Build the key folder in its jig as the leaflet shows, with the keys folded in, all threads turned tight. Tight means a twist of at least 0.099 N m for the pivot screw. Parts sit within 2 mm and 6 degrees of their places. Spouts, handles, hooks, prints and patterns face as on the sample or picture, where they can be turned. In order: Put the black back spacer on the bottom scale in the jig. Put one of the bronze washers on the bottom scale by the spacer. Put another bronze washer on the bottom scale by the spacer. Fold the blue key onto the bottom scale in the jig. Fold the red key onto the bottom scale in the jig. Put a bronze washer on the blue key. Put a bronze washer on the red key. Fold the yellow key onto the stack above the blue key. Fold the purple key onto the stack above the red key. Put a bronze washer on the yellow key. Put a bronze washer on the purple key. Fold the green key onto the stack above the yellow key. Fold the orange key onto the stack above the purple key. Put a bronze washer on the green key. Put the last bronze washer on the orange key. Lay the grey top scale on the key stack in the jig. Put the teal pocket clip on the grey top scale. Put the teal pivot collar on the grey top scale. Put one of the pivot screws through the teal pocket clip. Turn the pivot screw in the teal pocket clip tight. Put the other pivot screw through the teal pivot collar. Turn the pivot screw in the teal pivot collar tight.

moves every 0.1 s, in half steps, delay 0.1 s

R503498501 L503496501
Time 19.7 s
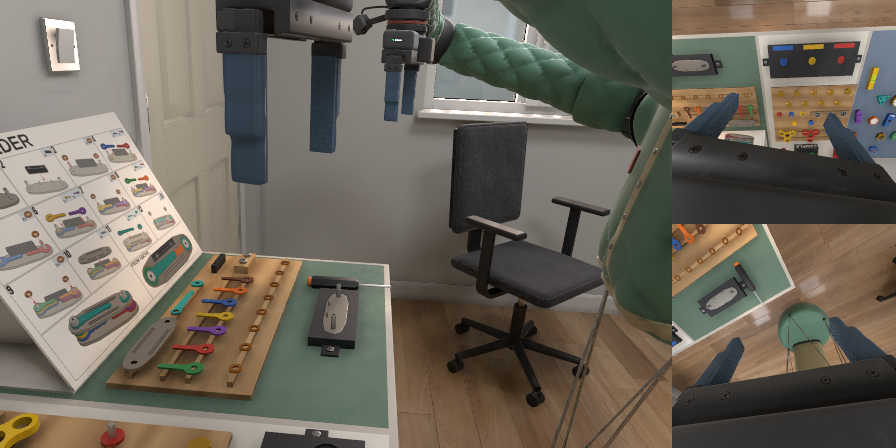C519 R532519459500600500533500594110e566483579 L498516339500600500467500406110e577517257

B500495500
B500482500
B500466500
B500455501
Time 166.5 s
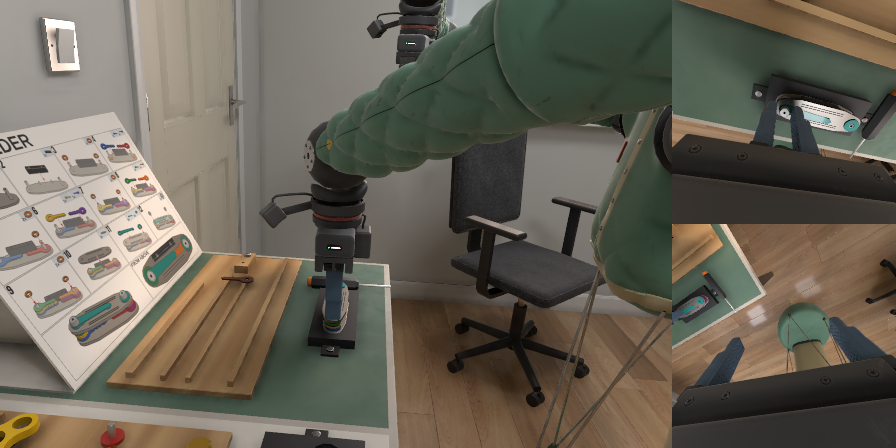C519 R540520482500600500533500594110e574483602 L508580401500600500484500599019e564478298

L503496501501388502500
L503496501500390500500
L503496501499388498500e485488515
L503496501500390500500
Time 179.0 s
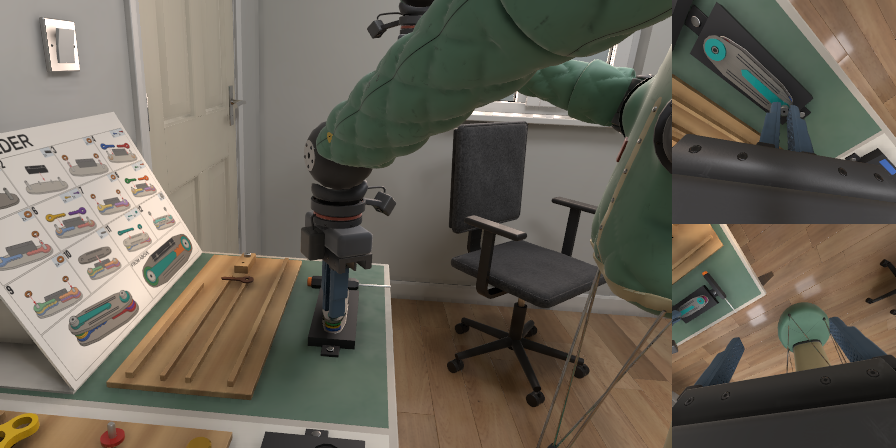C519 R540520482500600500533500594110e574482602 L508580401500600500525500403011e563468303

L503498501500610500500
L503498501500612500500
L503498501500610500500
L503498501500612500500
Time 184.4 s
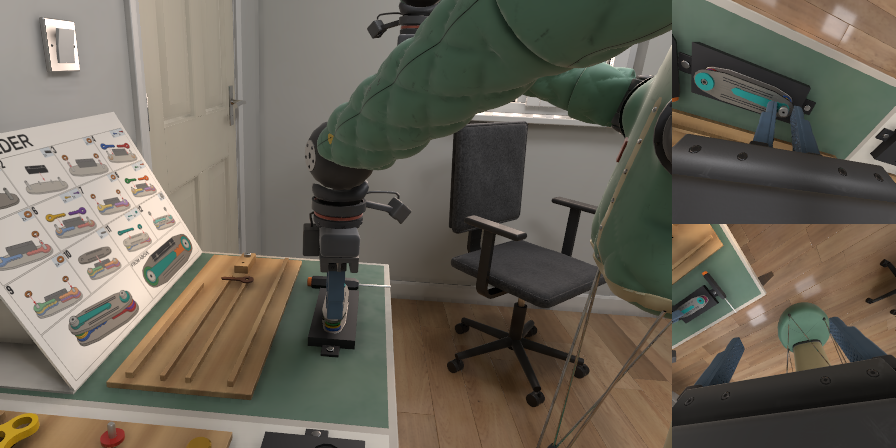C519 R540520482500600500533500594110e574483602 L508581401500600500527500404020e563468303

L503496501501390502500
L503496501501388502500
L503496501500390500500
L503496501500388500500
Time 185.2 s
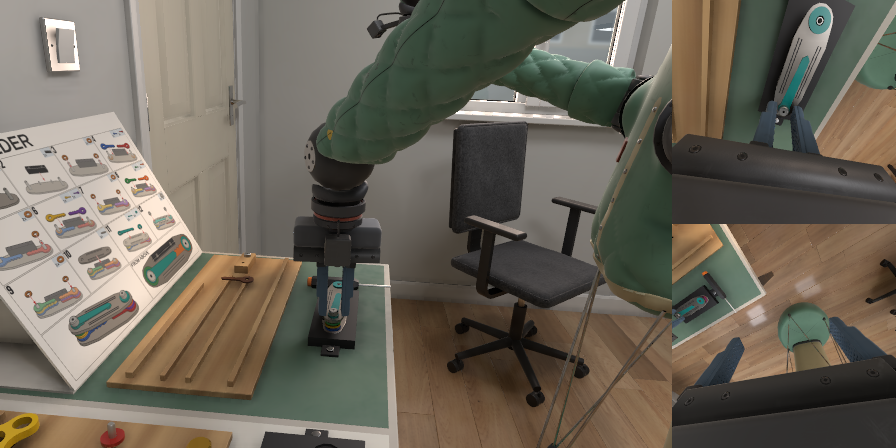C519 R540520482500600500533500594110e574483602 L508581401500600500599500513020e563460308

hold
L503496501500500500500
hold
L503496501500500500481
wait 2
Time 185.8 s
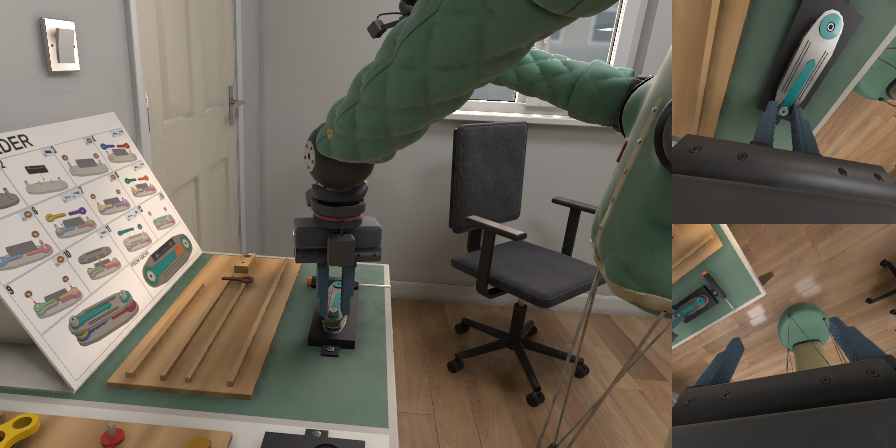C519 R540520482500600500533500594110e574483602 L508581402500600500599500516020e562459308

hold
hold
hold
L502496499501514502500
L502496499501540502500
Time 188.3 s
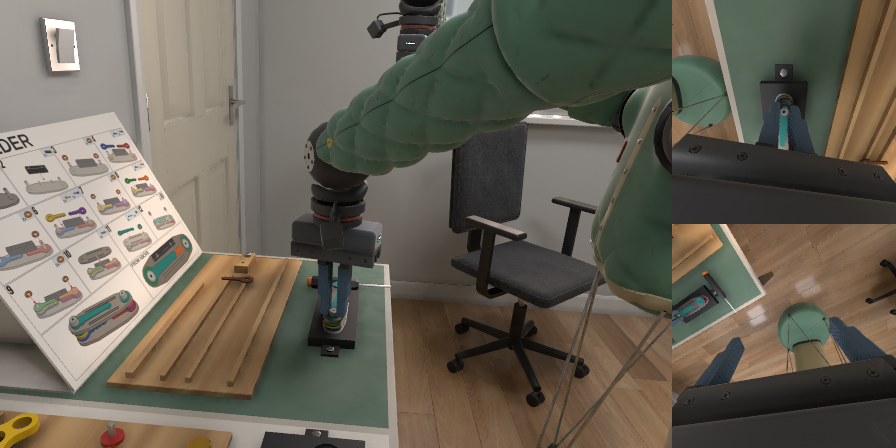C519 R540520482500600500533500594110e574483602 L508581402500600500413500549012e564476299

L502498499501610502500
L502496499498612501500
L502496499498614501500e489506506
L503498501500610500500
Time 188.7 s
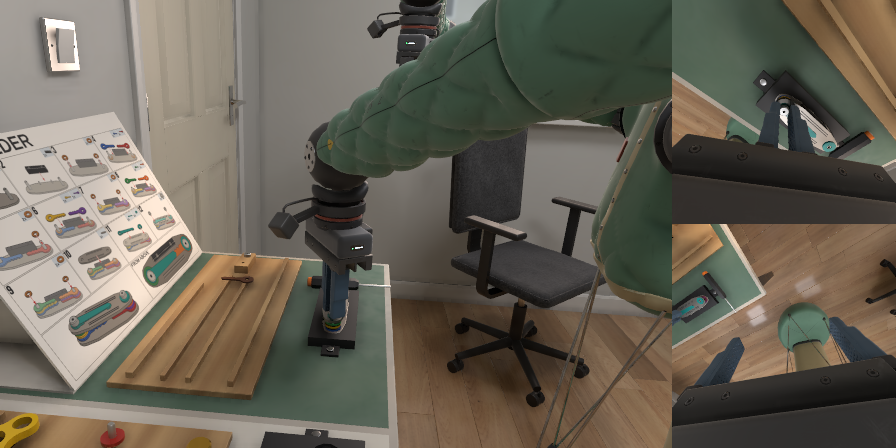C519 R540519482500600500533500594110e574483602 L508581401500600500476500597012e564479298

L502498499500610500500
L503498501500614500500
L503498501498602501500
L503498501498584501500e490506503
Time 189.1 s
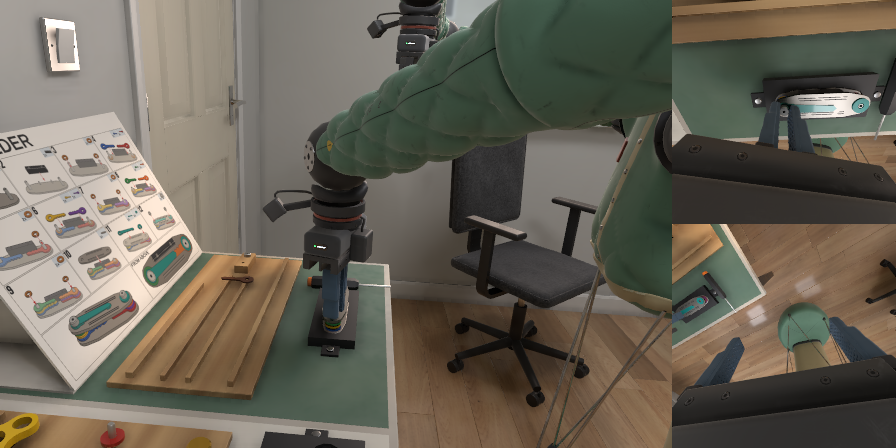C519 R540519482500600500533500594110e574483602 L508581401500600500553500585012e564480298

L503496501500558500500
L502496499500528500500
hold
hold
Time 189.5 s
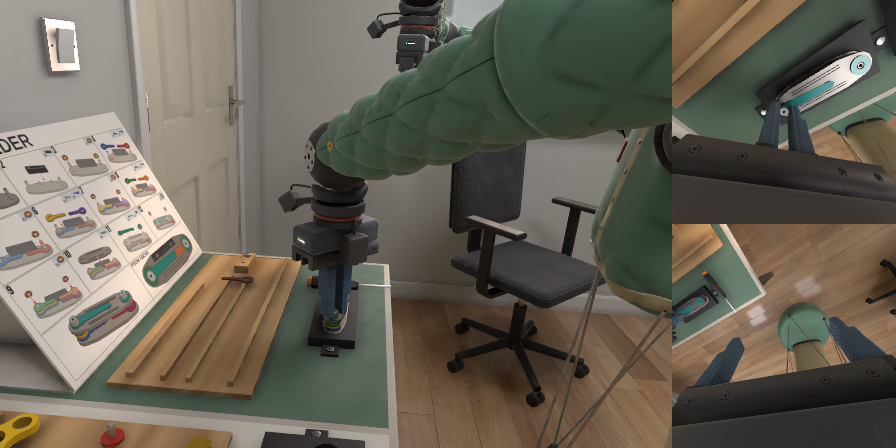C519 R540520482500600500533500594110e574483602 L508581401500600500579500562012e564482297

L503496501501500502510
L503496501501500502507
hold
hold
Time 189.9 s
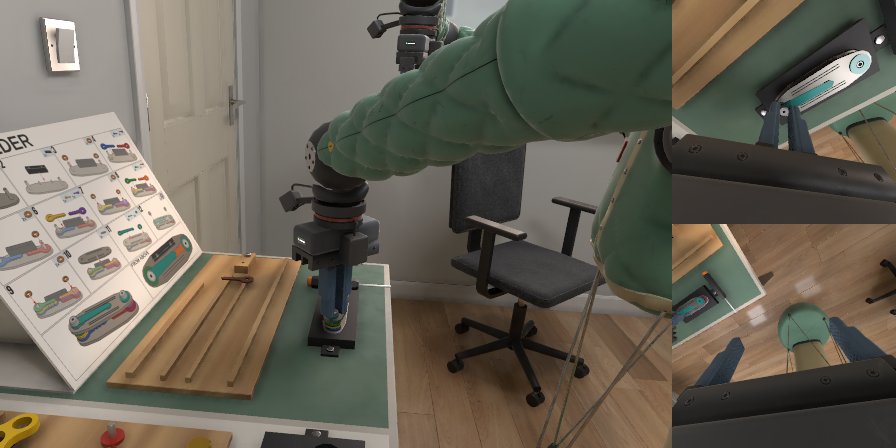C519 R540519482500600500533500594110e574483602 L508581401500600500579500562019e564482297

L503498501500496500500
L503498501500474500500
L503496501500448500500
L503496501500424500500
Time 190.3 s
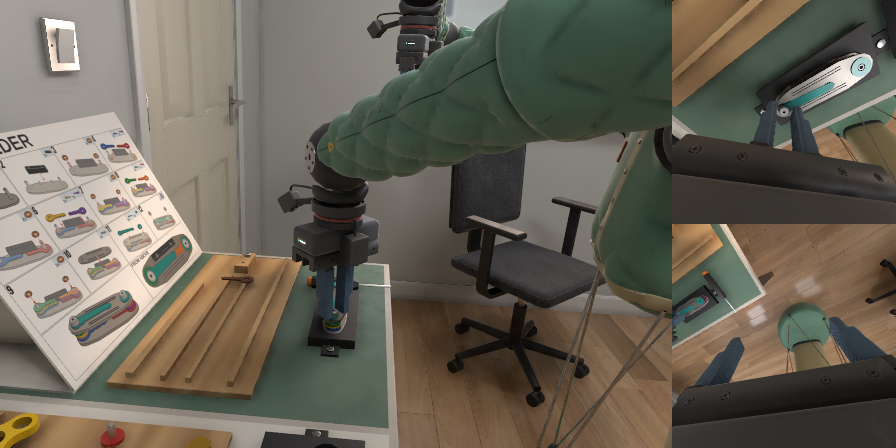C519 R540520482500600500533500594110e574483602 L508581401500600500570500571019e564482297

L503496501500406500500
L503496501500398500500
L503496501500396500500
L503496501500394500500
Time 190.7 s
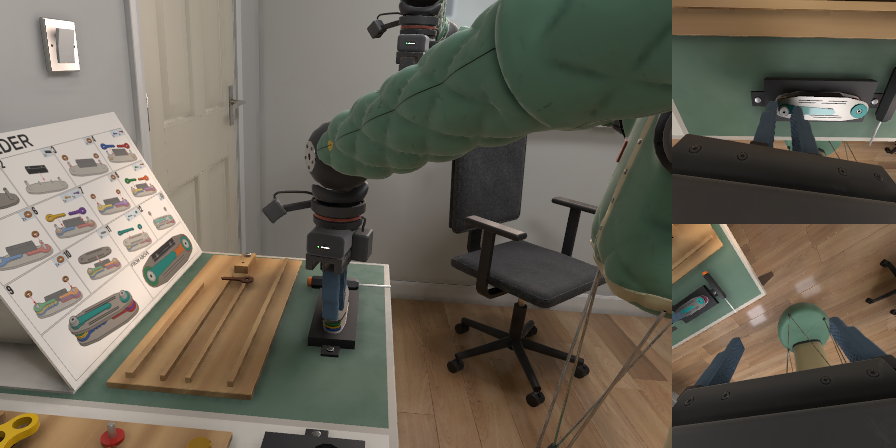C519 R540520482500600500533500594110e574483602 L508581401500600500510500600019e564479298

L503496501500394500500e489492510
L504496498500396500500
L504498498500396500500
L503496501500394500500
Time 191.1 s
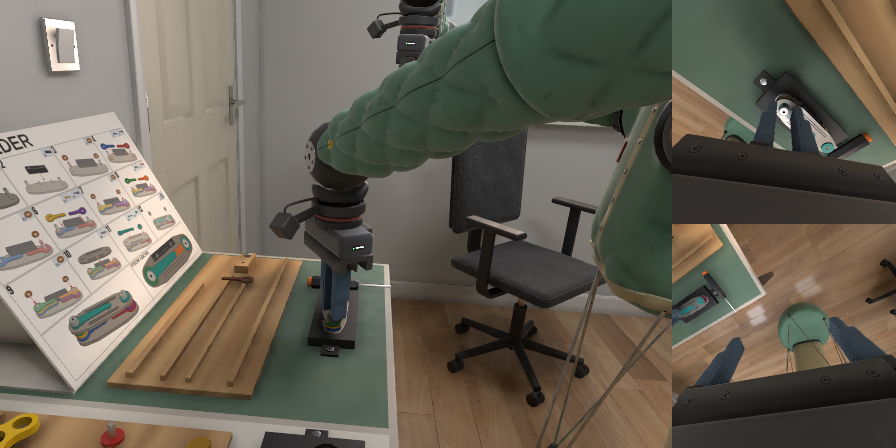C519 R540520482500600500533500594110e574483602 L508581401500600500438500578019e564478298

L503496501500396500500
L503496501500396500500e489490513
L503496501500394500500
L503496501500396500500
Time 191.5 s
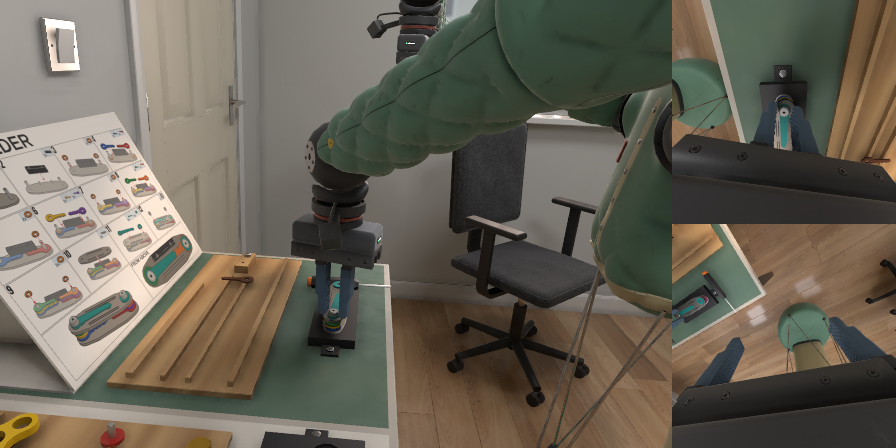C519 R540520482500600500533500594110e574483602 L508581401500600500401500513019e564476299

L503496501500396500500
L503498501500396500500e489488510
L503496501500394500500
L503496501500396500500
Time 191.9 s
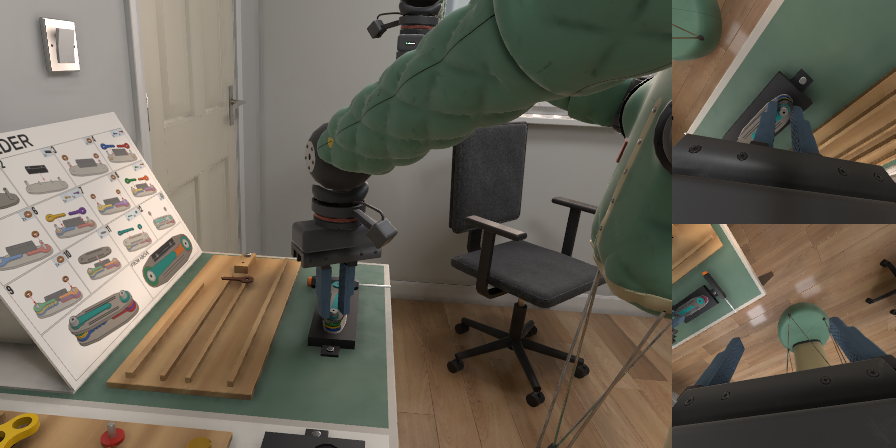C519 R540519482500600500533500594110e574483602 L508581401500600500419500441019e564473301

L503496501500396500500
L503498501500396500500
L503496501500400500500e489490513
L503496501500414500500
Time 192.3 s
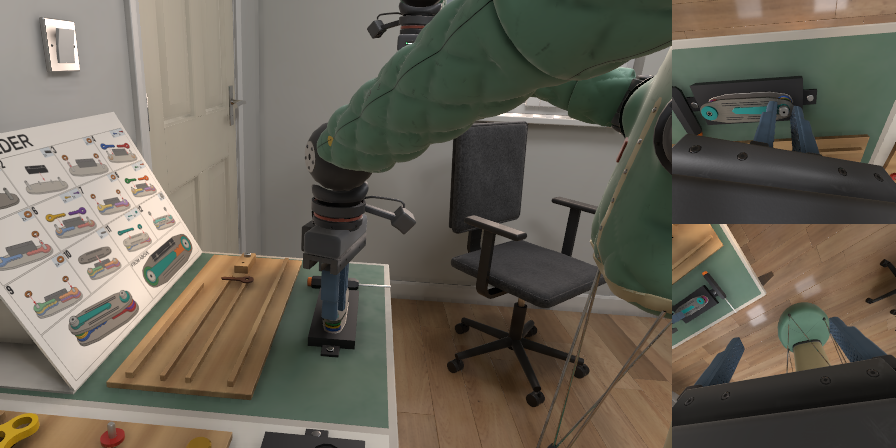C519 R540520482500600500533500594110e574483602 L508581401500600500481500402019e563470302

L502496499500430500500
L502496499500462500500
L503496501500486500500
hold
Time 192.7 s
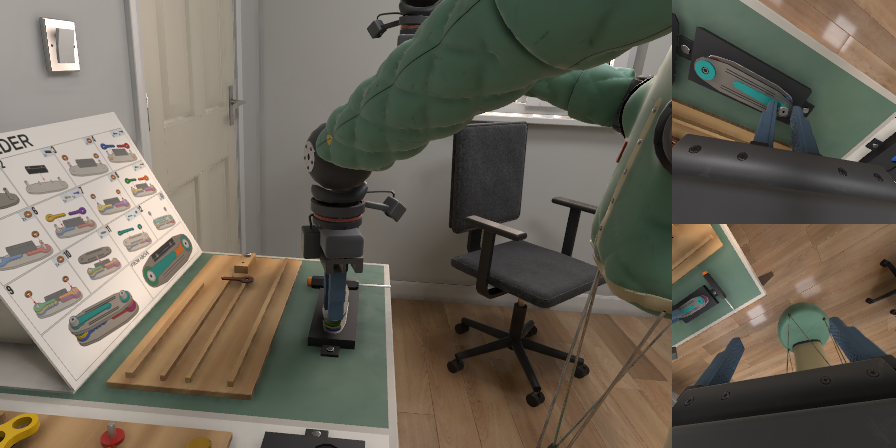C519 R540519482500600500533500594110e574483602 L508581401500600500522500403019e563469303

hold
L503496501500500500481
hold
hold
hold
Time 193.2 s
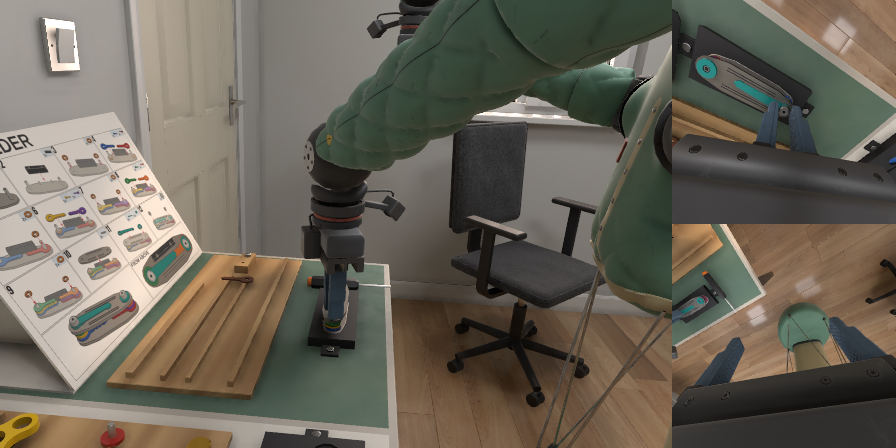C519 R540520482500600500533500594110e574483602 L508581401500600500523500403012e563469303

L503496501501504502500
L503496501501526502500
L503496501500552500500
L503496501500578500500
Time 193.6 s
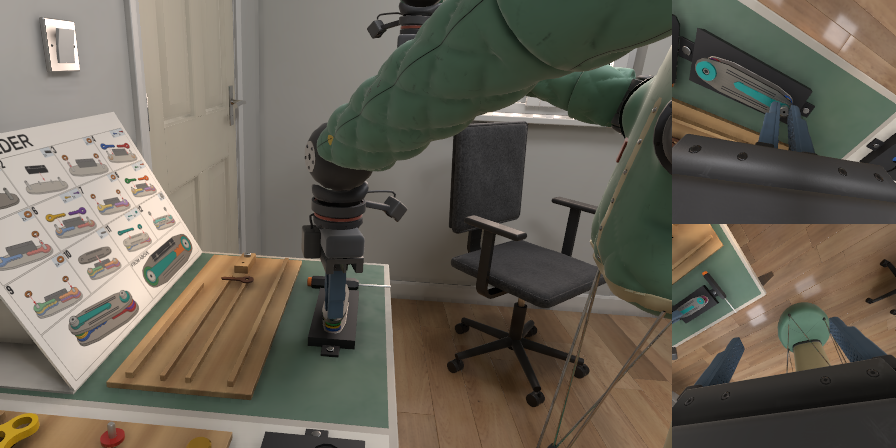C519 R540520482500600500533500594110e574483602 L508581401500600500510500401012e563470302

L503496501500594500500
L503496501500604500500
L503496501500604500500
L503496501500604500500
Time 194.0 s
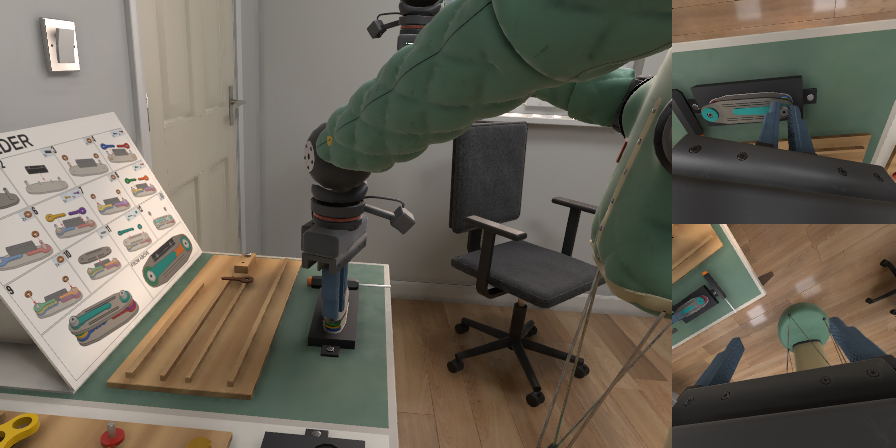C519 R540520482500600500533500594110e574483602 L508581402500600500444500417012e563472301

L503496501501604502500
L503496501501604502500
L503496501500604500500
L502496499500604500500e490512503
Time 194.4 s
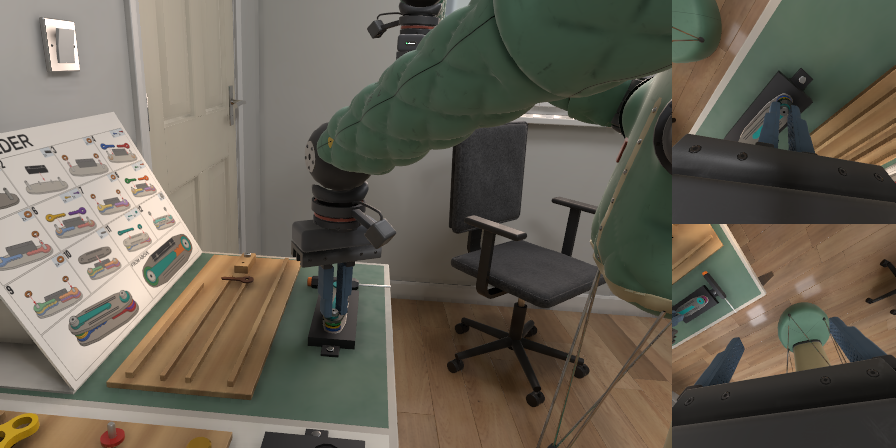C519 R540519482500600500533500594110e574483602 L508581402500600500403500478012e564474300

L503496501500606500500
L503496501498606501500
L503496501498600501500
L503496501500578500500
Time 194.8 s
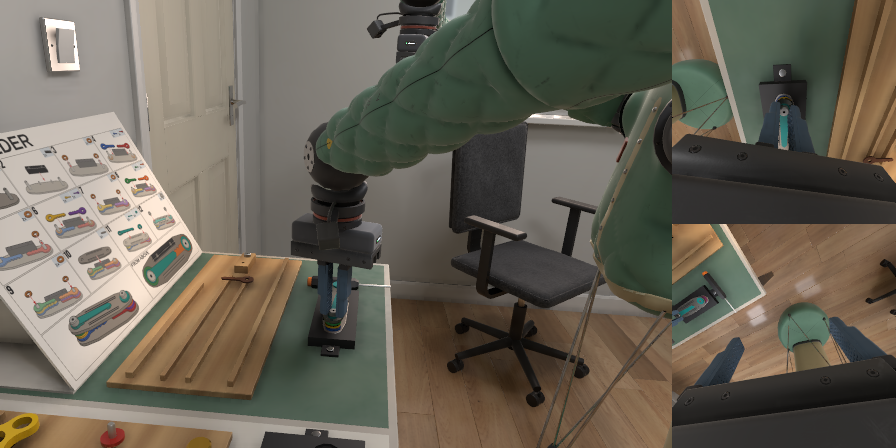C519 R540520482500600500533500594110e574483602 L508581402500600500414500552012e563476300

L503496501500552500500e493512499
L503496501500486500500e489494510
hold
hold
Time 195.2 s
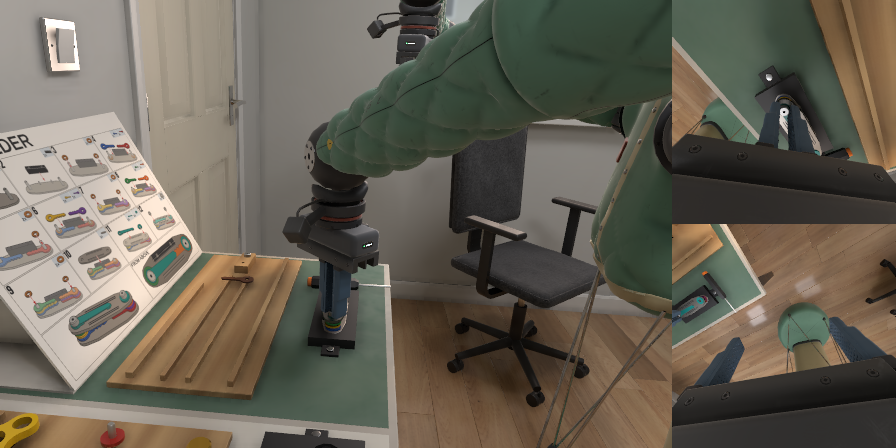C519 R540520482500600500533500594110e574483602 L508581402500600500424500565012e563476300

hold
hold
L503496501500500500510
L503496501498500501508
hold
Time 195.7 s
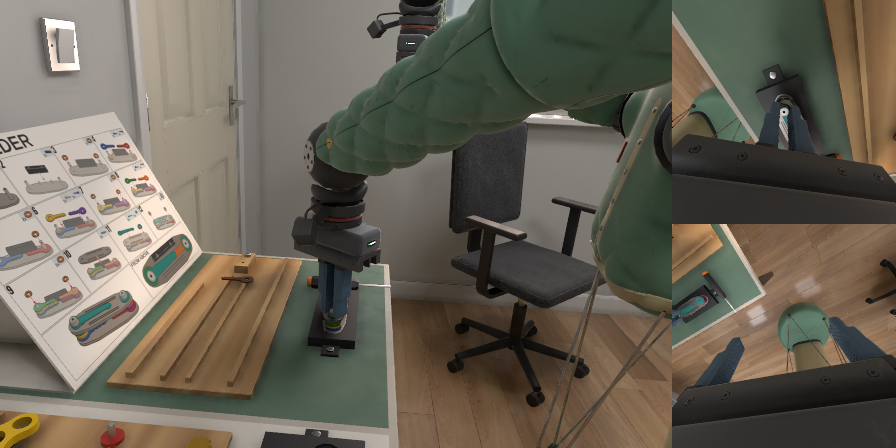C519 R540520482500600500533500594110e574483602 L508581402500600500423501564012e563476300

hold
L503494501
L502488499501500502500
L501482502501498502500
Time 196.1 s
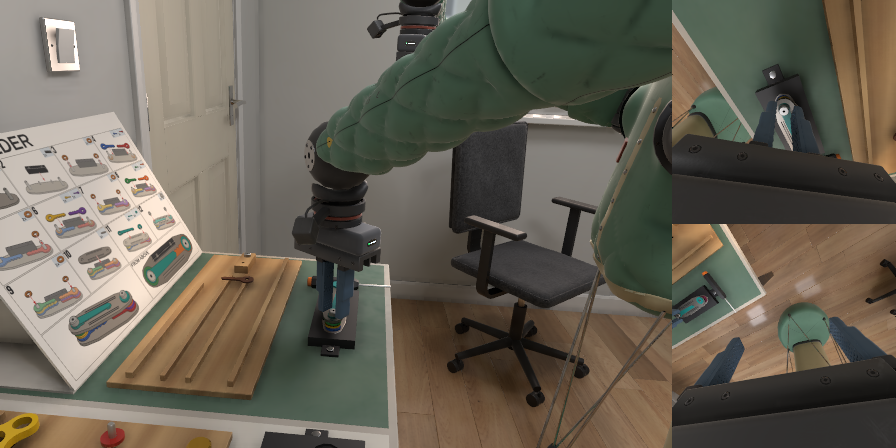C519 R540520482500600500533500594110e574483602 L508580402500600499423501563020e564476300

L497480508501490502500
L487480523500478500500
L469482548500454500500
L452484573500432500500
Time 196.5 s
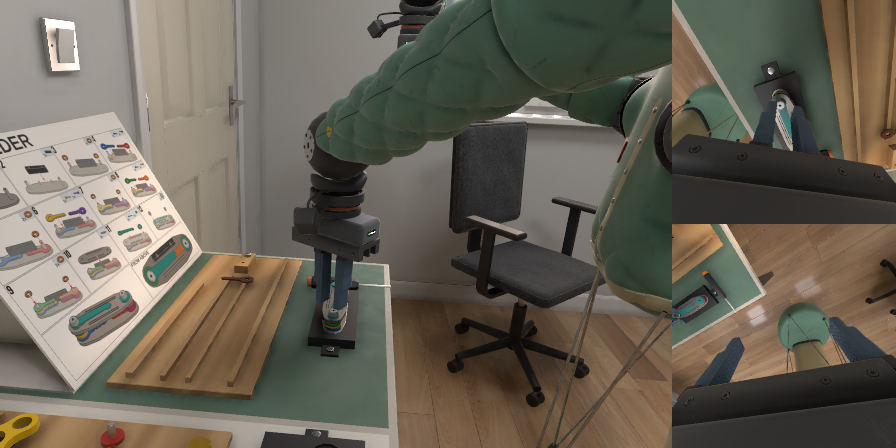C519 R540519482500600500533500594110e575483602 L505577405500600500416500554020e559470305

L442488587500418500500
L439492591500414500500
L438494592503410501500
L438494592503408501500
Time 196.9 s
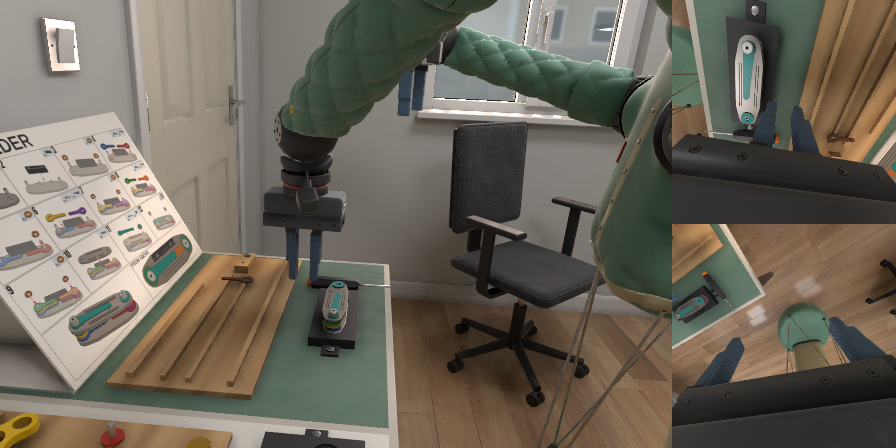C519 R540520482500600500533500594110e574483602 L493576423500600499400500498020e543456329

L436496593501408502500
L436498593501408502500e430502607
L436500593501410502500e433522596
L439504586501412502500e436538584
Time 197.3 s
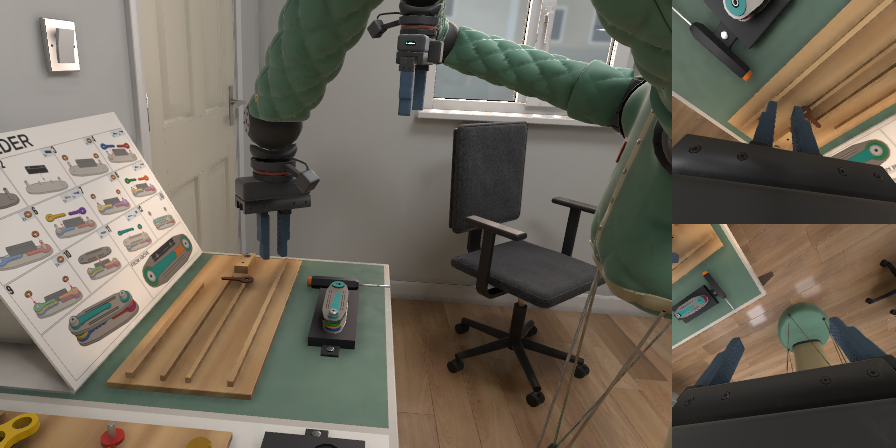C519 R540519482500600500533500594110e574482601 L479576442500600499423500436020e531453351

L448506577501424502500e445536576
L458508561501438502500e455530569
L476508535501464502500e469526544
L491506516501482502500e478528518
